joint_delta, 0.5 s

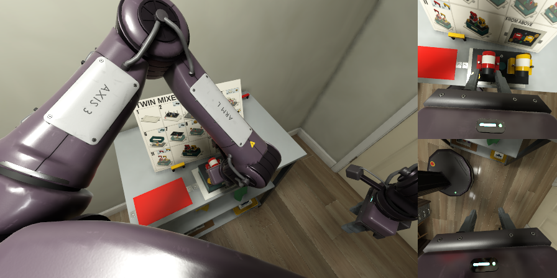R joints 115 77 -121 131 -82 0 79, 343 -303 191, 0 0 -100, 90 -44 0, 50. L joints 108 -5 -129 110 -72 -9 65, 410 74 121, 35 32 -88, 68 -73 0, 37. Torso joints 840. Base. Head 17 53. Camera 126 19 692, 57 18 -80, 30 -95 0

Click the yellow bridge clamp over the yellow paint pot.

R500499500499500500500500 L546621534566499523565483 B500500500
